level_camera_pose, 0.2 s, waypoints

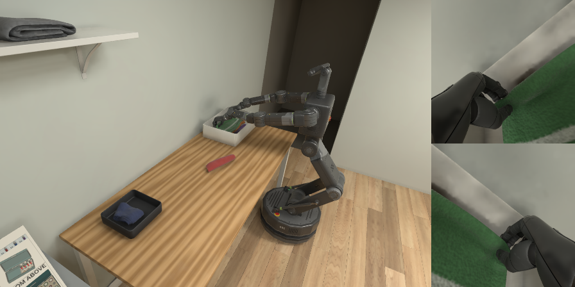R 189 977 2195, -18 98 10, -85 -20 48, 3, tips 15 43 122, 21 61 126, 4 61 126, -13 54 122, -27 54 109. L 65 979 1974, -17 98 10, 86 20 -48, 4, tips 21 -42 122, 24 -62 126, 5 -61 126, -12 -53 121, -28 -55 109. Base. Camera 1052, 2 50 86, 100 -5 0
R547744799482598510415480548003t500500500i500500500m500500500r500500500l500500500 L516745744483598510586520452004t500500500i500500500m500500500r500500500l500500500 B500500500

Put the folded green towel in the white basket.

R547746799482598511415479548000t506535479i498473487m501486493r501498499 L516746744482598510585521452000t500466479i495526489m500515493
